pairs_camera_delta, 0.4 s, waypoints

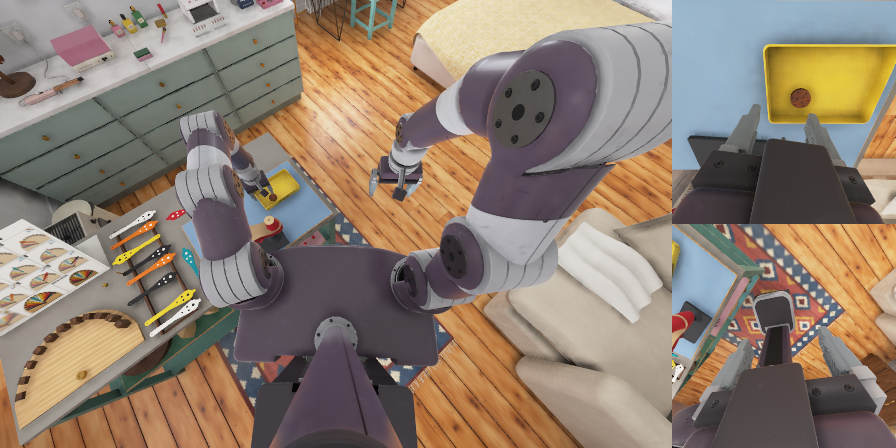R 153 -95 633, 0 36 93, 100 2 -1, 94. L -319 -132 975, 0 35 94, 88 -44 16, 65. Base. Camera 1777, 0 -36 -93

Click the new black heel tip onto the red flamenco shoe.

R: position x=-2 y=+0 z=+0 | L: position x=-110 y=+88 z=-35 rotation rx=-0.4 ry=+0.4 rz=+1.9 | base forward=+0 left=+0 turn_left=+0.0
